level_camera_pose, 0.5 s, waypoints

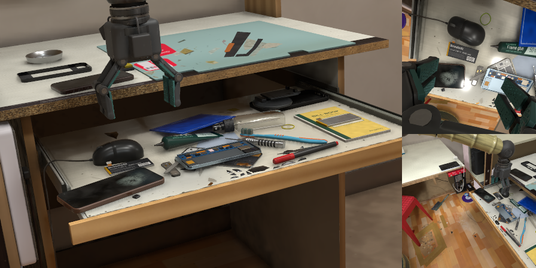R -127 301 1037, 0 100 0, 92 0 39, 103. Camera 1035, -3 33 94, 100 8 0
R468575509500600500592500539103

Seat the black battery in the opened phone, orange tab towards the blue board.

R460591514500600500592500540091
